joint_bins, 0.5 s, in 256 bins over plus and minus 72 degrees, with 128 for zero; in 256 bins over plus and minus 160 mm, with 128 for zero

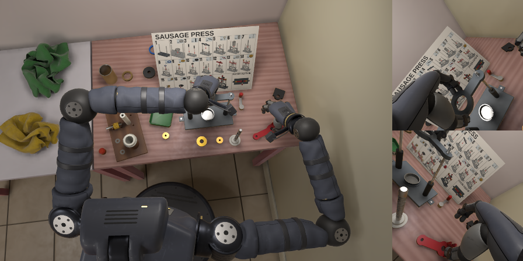R joints 65 79 -50 109 91 -70 0, 500 -360 891, -1 0 -100, 88 48 0, 64, tips 15 7 124, 24 86 125, 7 86 125, -10 40 66, -22 39 60. L joints 121 1 -100 86 85 -73 77, 526 -124 968, 0 0 -100, -98 19 0, 48, tips 15 -12 124, 24 -75 126, 7 -75 125, -10 -43 56, -22 -42 51. Torso joints 519. Base. Camera 150 -136 1869, 26 4 -96, 15 -99 0

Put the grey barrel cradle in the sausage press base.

128 128 128 128 128 128 128 169 128 128 128 128 128 128 128 128 128 128 128 128 128 128 128 121 127 122 134 118 134 138 89 128 128 128 128 128 128 128 128 128 128 128 128 128 128 128 127 128 128 128
